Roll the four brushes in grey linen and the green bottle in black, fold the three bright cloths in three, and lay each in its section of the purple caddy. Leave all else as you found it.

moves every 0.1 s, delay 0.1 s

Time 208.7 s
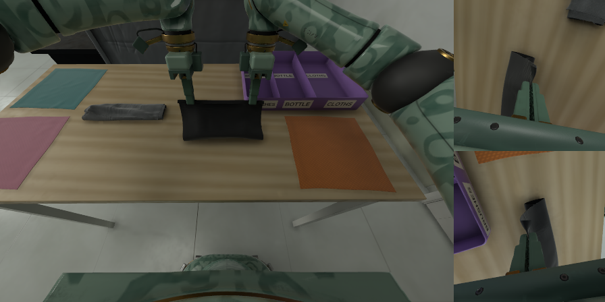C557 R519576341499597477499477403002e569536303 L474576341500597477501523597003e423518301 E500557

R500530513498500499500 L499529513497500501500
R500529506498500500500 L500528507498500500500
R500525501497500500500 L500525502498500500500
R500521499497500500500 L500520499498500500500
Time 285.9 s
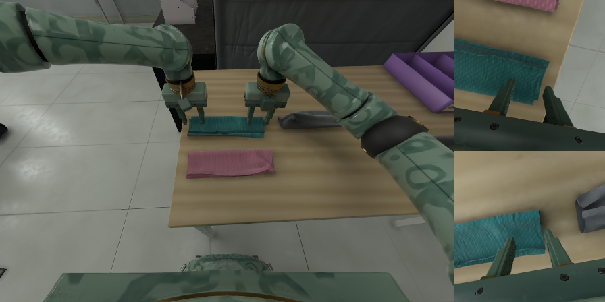C557 R526593337497600500600503500046e582560295 L472592337503600500400503500046e412518298 E500557

R501505499 L501505499
R501510499 L501511499
R501512499 L501512499
R500509500 L500509500
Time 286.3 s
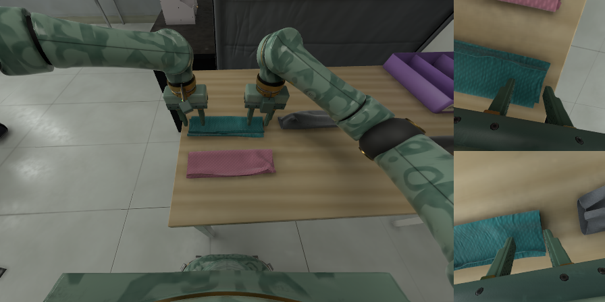C557 R526596337497600500600503500046e581562294 L473596337503600500400503500046e413520299 E500557

R500505499e497508497 L500505499
R500503499 L500503499
R500502500 L500502499
R500502500500500500495 L500503500500501500495
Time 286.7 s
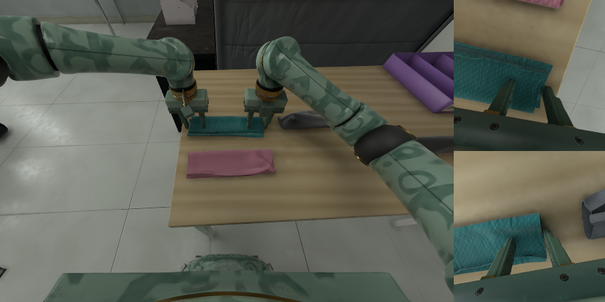C557 R526598337497600500600503500046e581565293 L473598337503600500400503500046e413521299 E500557

R499502500
R498502499500500500490 L501503499500500500496
R498502500 L502503499
R498502500500500500497 L502503499499500501495
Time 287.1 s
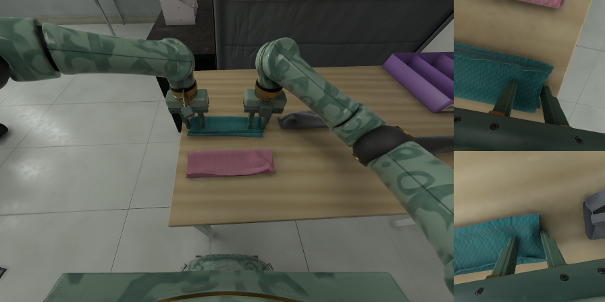C557 R525598337497600500600503500036e580565294 L473598337504600501400504500038e413521299 E500557

R497502500 L503503500
R497502499500500500496 L502503500500500500496
R497502499 L502503499
R498502500500500499496 L502503499500500500496
